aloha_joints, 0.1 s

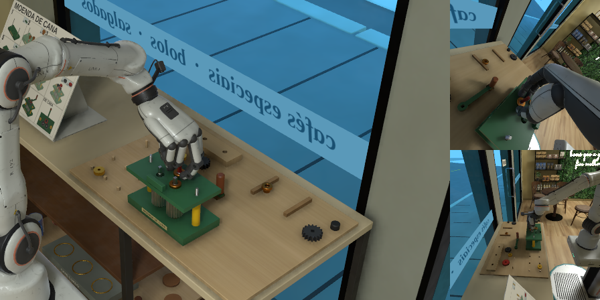R joints -18 1 115 -66 86 84, 528 5 152, 1 -3 -100, 26 -96 3, 25, tips 21 40 177, 35 86 178, 9 87 179, -15 60 79, -31 60 72. Torso joints 506. Base. Camera -379 -1063 1176, 58 58 -57, 73 -68 5
[-0.316, 0.009, 2.003, -1.148, 1.493, 1.463, 0.18, 0.021, 0.040, 0.177, 0.035, 0.086, 0.178, 0.009, 0.087, 0.179, -0.015, 0.060, 0.079, -0.031, 0.060, 0.072, 0.506, 0.000, 0.000, 0.000]

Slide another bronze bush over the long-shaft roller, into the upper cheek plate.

[-0.316, 0.009, 2.003, -1.148, 1.494, 1.464, 0.25, 0.021, 0.038, 0.177, 0.035, 0.092, 0.178, 0.009, 0.093, 0.178, -0.014, 0.058, 0.082, -0.031, 0.059, 0.074, 0.506, 0.000, 0.000, 0.000]
